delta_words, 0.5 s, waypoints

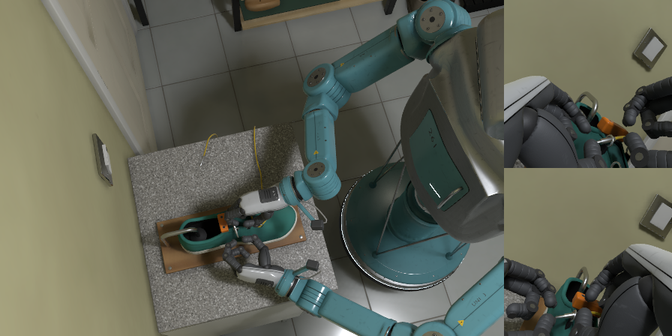R -50 1276 291, -48 82 -31, -86 -50 0, 4, tips 17 33 106, 18 60 108, 6 44 74. L -54 1302 268, -43 12 90, 89 23 39, 3, tips 18 -34 106, 18 -61 108, 6 -44 74. Base. Camera 1400, -1 95 32, 100 2 0

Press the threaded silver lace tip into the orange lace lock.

R open 1t500500500i499500500m500499500 L left 4 down 1 away 11 tipaway 0 close 1t500500500i500500500m500500500
